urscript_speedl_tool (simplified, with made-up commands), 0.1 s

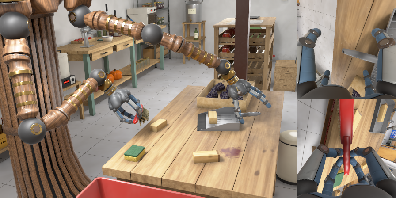R -94 611 1549, 61 79 3, 56 -41 -72, 25, tips 0 -24 175, 20 5 174, 4 21 174, -21 -3 174. L 532 638 1669, 56 82 -9, -68 40 -61, 195, tips 0 109 179, 110 0 179, 0 -110 179, -109 0 179. Camera 721, -2 32 95, 100 5 0

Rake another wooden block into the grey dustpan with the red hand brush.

right: speedl(in_tool([0.000, 0.000, 0.000, 0.00, 0.00, 0.00]), a=5)
right: rq_move(242)
right: set_thumb([0.000, 0.000, 0.000])
right: set_index([0.000, 0.000, 0.000])
right: set_middle([0.000, 0.000, 0.000])
right: set_ring([0.000, 0.000, 0.000])
left: speedl(in_tool([0.000, 0.000, 0.000, 0.00, 0.00, 0.00]), a=5)
left: rq_move(0)
left: set_thumb([0.000, 0.000, 0.000])
left: set_index([0.000, 0.000, 0.000])
left: set_middle([0.000, 0.000, 0.000])
left: set_ring([0.000, 0.000, 0.000])
